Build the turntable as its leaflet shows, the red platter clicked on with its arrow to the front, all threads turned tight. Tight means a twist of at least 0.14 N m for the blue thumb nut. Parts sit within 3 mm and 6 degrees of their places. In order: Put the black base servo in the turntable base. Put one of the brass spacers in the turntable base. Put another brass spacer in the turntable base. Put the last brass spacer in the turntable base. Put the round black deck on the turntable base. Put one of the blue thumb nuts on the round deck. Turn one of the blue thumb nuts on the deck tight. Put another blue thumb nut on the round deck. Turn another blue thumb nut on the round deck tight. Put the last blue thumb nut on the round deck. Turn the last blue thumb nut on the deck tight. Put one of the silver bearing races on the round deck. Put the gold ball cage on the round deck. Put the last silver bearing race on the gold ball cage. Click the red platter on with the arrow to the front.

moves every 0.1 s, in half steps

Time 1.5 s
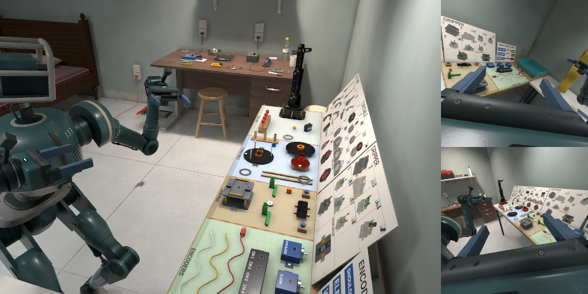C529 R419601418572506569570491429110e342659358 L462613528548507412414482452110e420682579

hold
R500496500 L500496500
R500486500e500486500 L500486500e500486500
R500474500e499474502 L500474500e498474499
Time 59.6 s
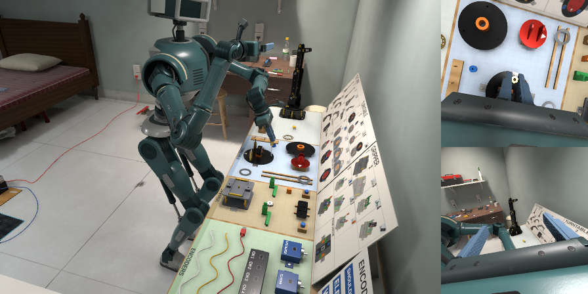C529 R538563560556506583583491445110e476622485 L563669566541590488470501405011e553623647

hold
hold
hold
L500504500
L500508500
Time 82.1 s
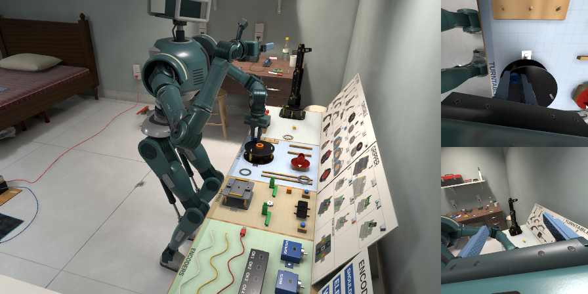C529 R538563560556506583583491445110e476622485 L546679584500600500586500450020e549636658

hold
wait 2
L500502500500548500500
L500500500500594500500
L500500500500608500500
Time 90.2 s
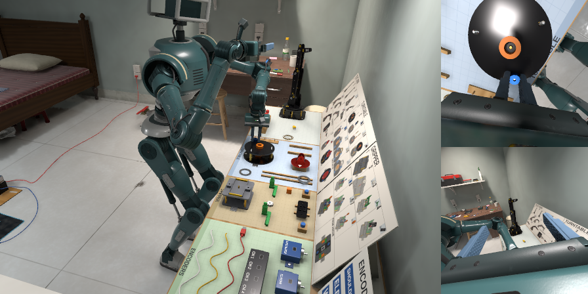C529 R539563560556506583583491445110e476622485 L546679584500600501403500523019e557617658

L498498496497610501500
L498498496498610499500
L498496496500610500500
L498496496500610500500
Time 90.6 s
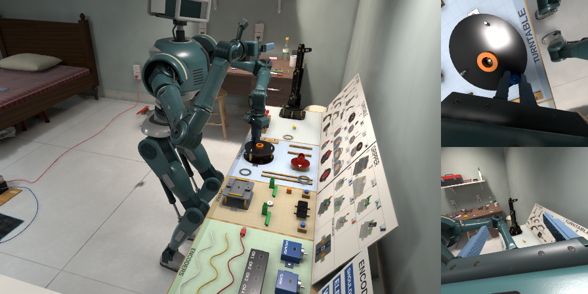C529 R539563560556506583583491445110e476622485 L546679584500600501451500587019e558613657

L498496496500610500500
L498496496498610499500
L498496496498610499500
L498496496500610500500
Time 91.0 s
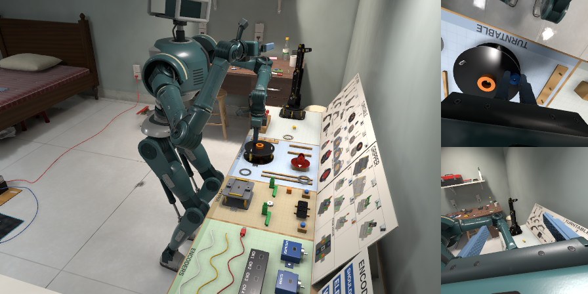C529 R539563560556506583583491445110e476622485 L546680584501600501532499595019e558610657

L498496496500610500500
L499496495500610500500
L499496495500604500500
L499496495497572501500
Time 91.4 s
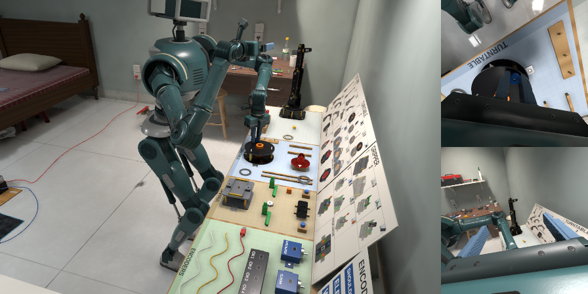C529 R539563560556506583583491445110e476622485 L546680584500600501591499542019e559607656

L498496496497532501510
L498496496498470499508
L499498497500416500500
L500500500499394502500
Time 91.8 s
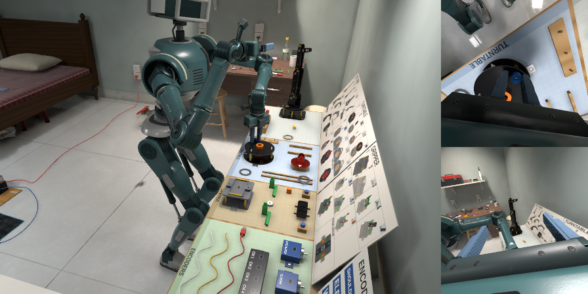C529 R538563559556506583583491445110e476622485 L546679583501600500583499556027e559607656

L500502500499392502500
L499502502502390501500
L502500501502390501500
L500500500500390500500
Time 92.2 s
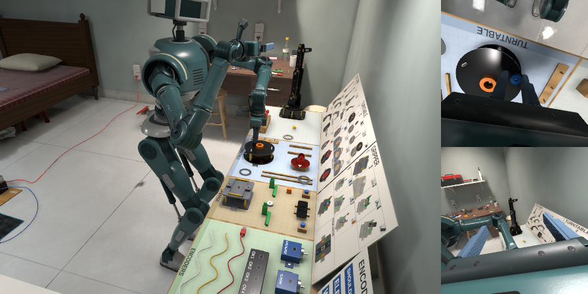C529 R538563560556506583583491445110e476622485 L546679583500600501515499599027e558611657

L500500500500390500500
L500500500500390500500
L500500500500390500500
L502500501500392500500
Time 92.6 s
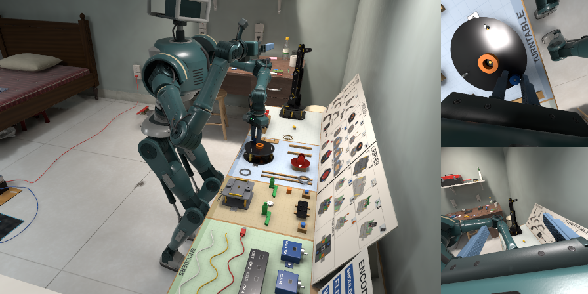C529 R538563560556506583583491445110e476622485 L546679583500600501437500577027e557614657

L500502500500390500500
L500500500500390500500
L499500502500392500500
L502500501500392500500
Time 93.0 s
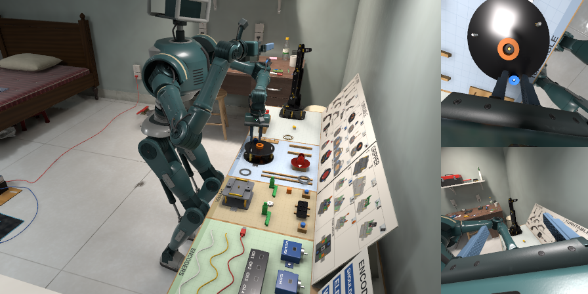C529 R538563560556506583583491445110e476622485 L546679584500600501400500506027e556618658

L500500500500390500500
L500500500500390500500
L500500500500390500500e495514501
L500502500500390500500
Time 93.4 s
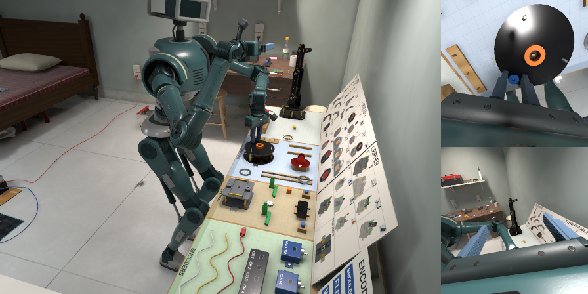C529 R539563560556506583583491445110e476622485 L546679584500600500429500430027e555622658

L500500500500390500500
L499500502500392500500
L500500500500390500500
L500502500500390500500
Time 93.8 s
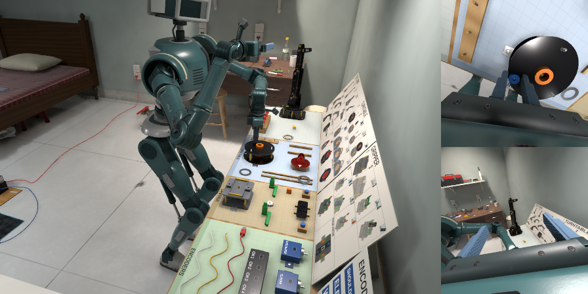C529 R538563560556506583583491445110e476622485 L546679583500600500504500400027e553627659

L500502500502392501500
L500500500502392501500
L502500501500396500484
L499500502500428500500
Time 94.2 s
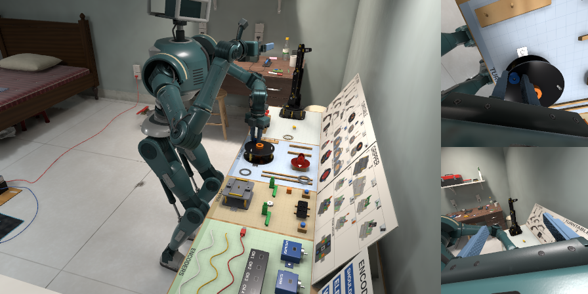C529 R538563560556506583583491445110e476622485 L546679583500600500575500434023e550633658

L499500502500460500500
L500500500500484500500
hold
hold
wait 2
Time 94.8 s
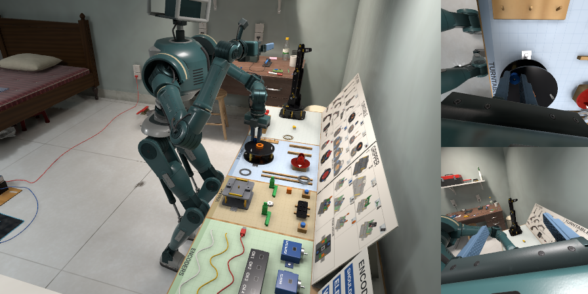C529 R539563560556506583583491445110e476622485 L546679584500600500586500449020e549634658

L500500500500546500500
L500500500500592500500
L500500500500608500500
L500500500500610500500
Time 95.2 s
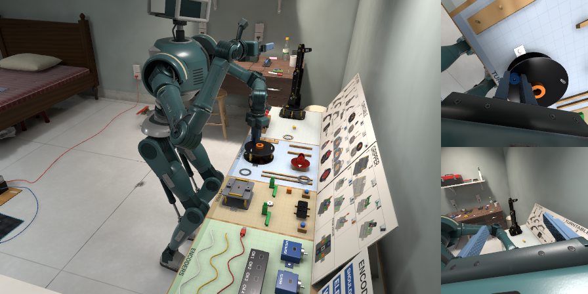C529 R538563560556506583583491445110e476622485 L546679584500600501547500412020e551630659

L501500498498610499500
L499498497498608499500
L499498497498610499500
L499498497500610500500
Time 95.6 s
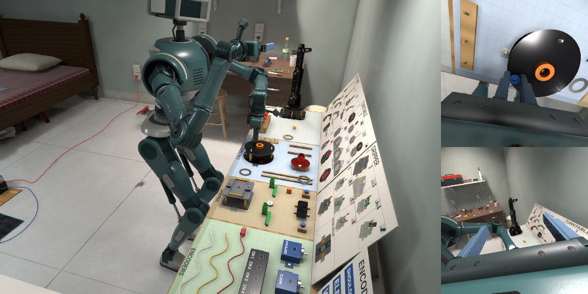C529 R539563560556506583583491445110e476622485 L546679584500600501466501406020e554625659

L499498497498610499500
L499498497498608499500
L499498497500608500500
L499498497500610500500
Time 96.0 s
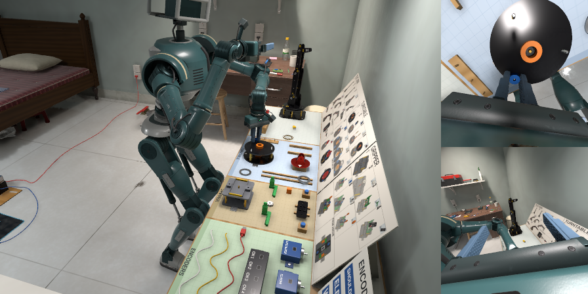C529 R539563560556506583583491445110e476622485 L546679584500600501408501462020e556620658

L499498497498610499500
L498498496497610501500
L498498496500610500500
L498498496500608500500
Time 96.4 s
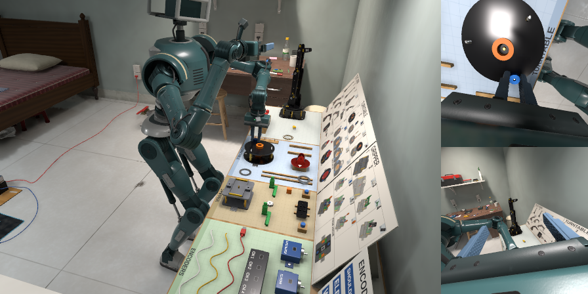C529 R539563560556506583583491445110e476622485 L546679584500600501409500542020e557615658

L498498496497610501500
L498498496497610501500
L498498496498612499500
L498496496498610499500
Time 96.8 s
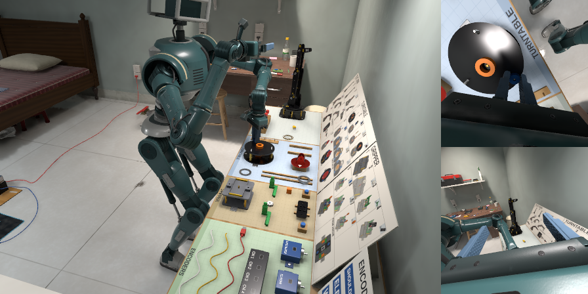C529 R539563560556506583583491445110e476622485 L546679584500600501470500595020e558612657

L498496496500610500500
L498496496500610500500
L498496496498610499500
L498496496498610499500
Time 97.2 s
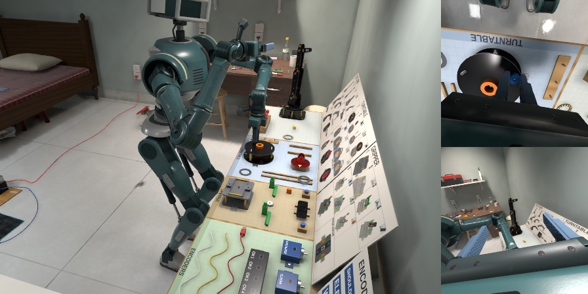C529 R539563560556506583583491445110e476622485 L546680584501600501551499586020e558609657

L498496496500608500500
L498496496500604500500
L498496496500574500500
L498496496500532500510
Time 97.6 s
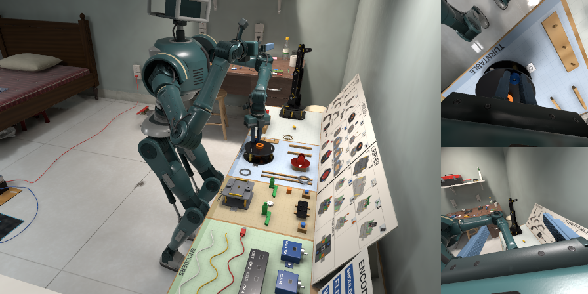C529 R539563560556506583583491445110e476622485 L546680584500600501595499532020e559606656

L498496496497470501507
L499498497500418500500
L500502500502394501500
L500500500500390500500
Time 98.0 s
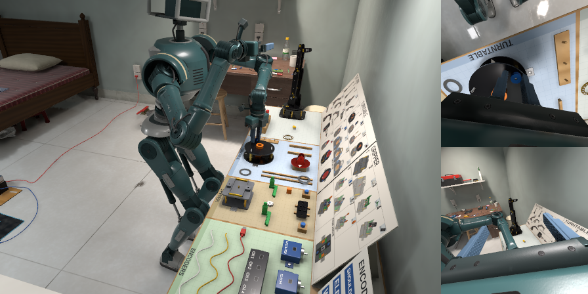C529 R538563560556506583583491445110e476622485 L546679583500600501570499572027e558608656

L500500500500390500500
L500500500499392502500
L500500500499392502500
L499500502500390500500
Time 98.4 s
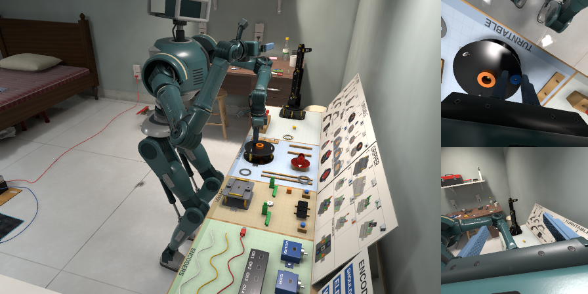C529 R538563560556506583583491445110e476622485 L546679584500600500494500600027e558611657

L500500500500392500500
L500502500502390501500
L502500501502390501500
L500500500500390500500
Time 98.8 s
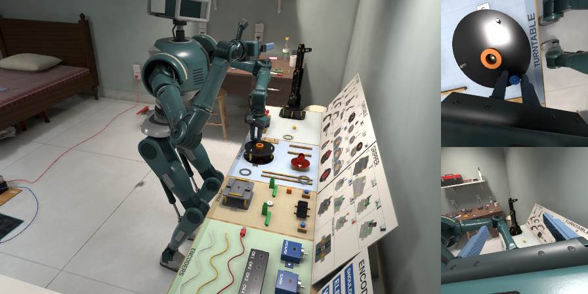C529 R539563560556506583583491445110e476622485 L546679584500600501422499563027e557615657

L500500500500390500500
L500500500500392500500
L500500500500392500500
L502500501500390500500
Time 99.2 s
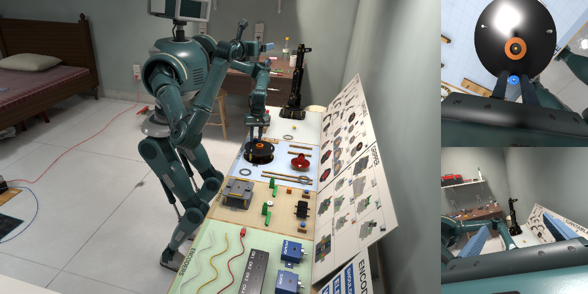C529 R538563560556506583583491445110e476622485 L546679583500600500401500485027e556619658

L500500500500390500500
L500502500500390500500
L499502502500392500500
L501500503502390501500
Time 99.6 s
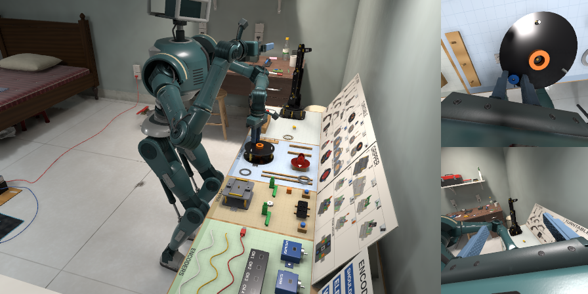C529 R538563560556506583583491445110e476622485 L546679584500600500445500417027e554624659

L500500500502390501500
L500500500500390500500
L500500500500392500500
L500500500500390500500
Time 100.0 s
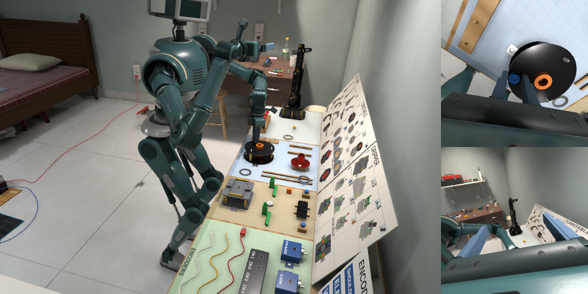C529 R538563560556506583583491445110e476622485 L546679584500600500524500403027e552629659

L500502500500390500500
L500500500500398500484e490518497
L500500500502428501500
L500500500502462501500
